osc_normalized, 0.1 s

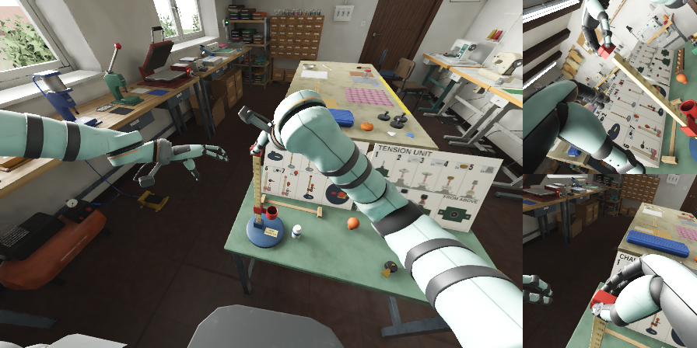R 460 81 402, 10 57 -82, 99 -16 0, 13, tips 14 27 104, 17 53 105, 2 52 105. L 450 213 327, 24 -38 -89, -47 76 -45, 81, tips 13 10 103, 18 -89 104, 3 -89 105. Base. Camera 100 14 666, 71 11 -70, 14 -99 -1

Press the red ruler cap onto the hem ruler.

[0.005, -0.004, -0.007, -0.003, -0.019, 0.019, 1.00, 0.000, 0.000, 0.000, 0.000, 0.000, 0.000, 0.000, 0.000, 0.000, 0.000, 0.000, 0.000, 0.000, 0.000, 0.000, -1.00, 0.000, 0.000, 0.000, 0.000, 0.000, 0.000, 0.000, 0.000, 0.000, 0.000, 0.000, 0.000]
